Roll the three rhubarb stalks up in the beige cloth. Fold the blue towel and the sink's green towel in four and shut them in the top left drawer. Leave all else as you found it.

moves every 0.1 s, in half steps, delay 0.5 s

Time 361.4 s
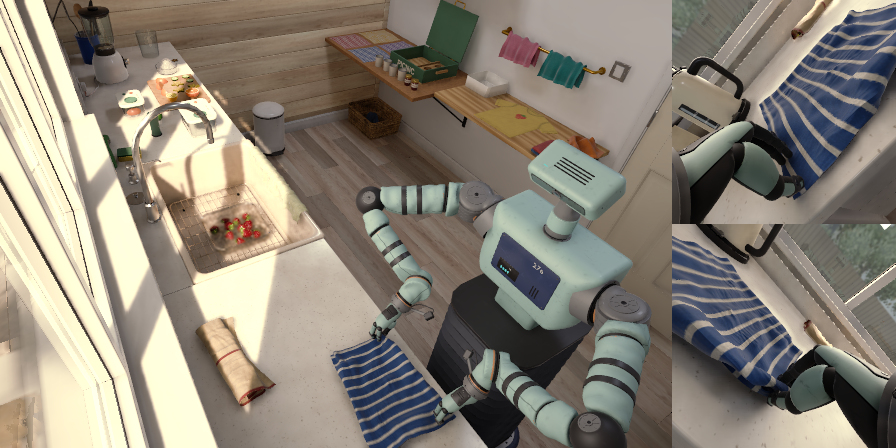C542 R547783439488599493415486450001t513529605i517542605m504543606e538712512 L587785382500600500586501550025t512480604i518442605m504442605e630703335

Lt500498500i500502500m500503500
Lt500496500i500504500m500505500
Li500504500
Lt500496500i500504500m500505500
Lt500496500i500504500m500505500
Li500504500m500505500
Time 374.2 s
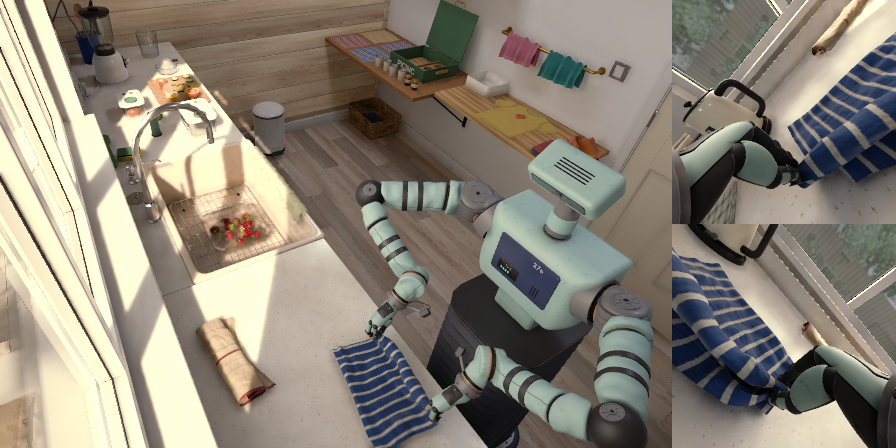C542 R544780436492600496414491450001t513529605i517542605m504543606e537708511 L575770375492600495586509550000t512469605i518459605m504460606e632691334

Rt500490500i499516500m499514500
Ri499513499m500510500
Rt500495500i500504499m500504500
L502498501
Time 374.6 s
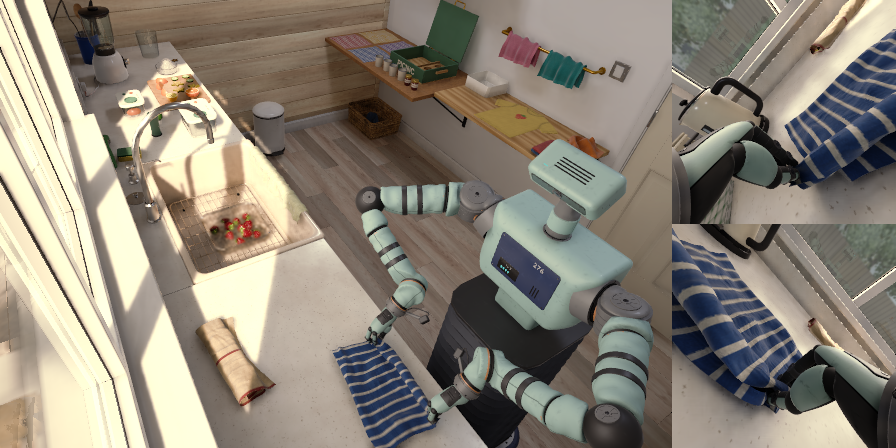C542 R544784436492600496414491450001t513530605i518542605m504544605e538710510 L575772375492600495586509550000t512469605i518459605m504460606e632692334

hold
hold
hold
hold
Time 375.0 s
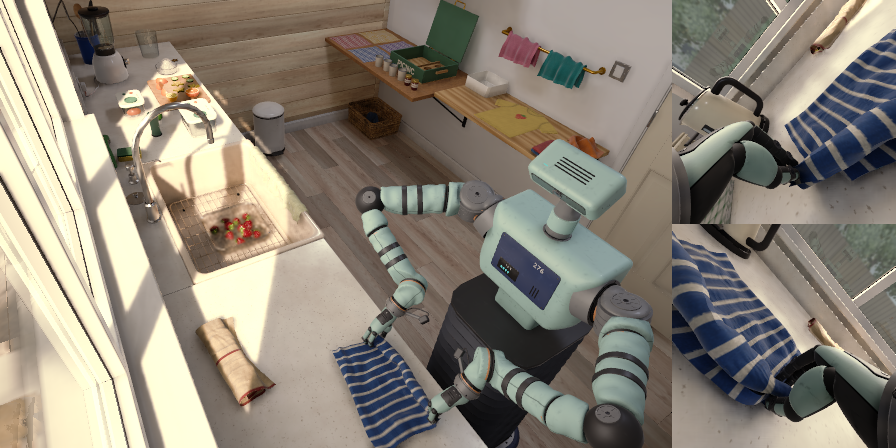C542 R544784436492600496414491450024t513522605i517558605m503558605e538710510 L575772375492600495586509550000t512469605i518459605m504460606e632692334

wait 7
R503490499
R503482499
R500478500
R500476500
R502484501
hold
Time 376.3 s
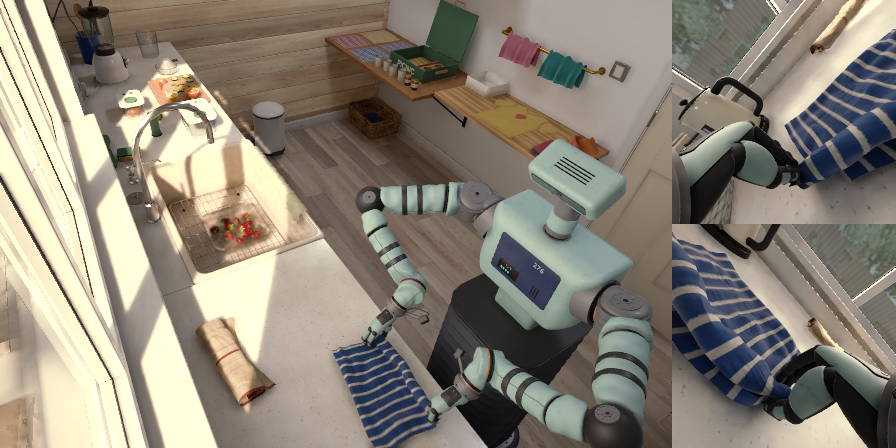C542 R544784436492600496414491450024t513521604i518558605m503558605e538710510 L575772375492600495586509550000t512469605i518459605m504460606e632692334

hold
hold
R502500501
R501504503t500502500i500499500m500497500
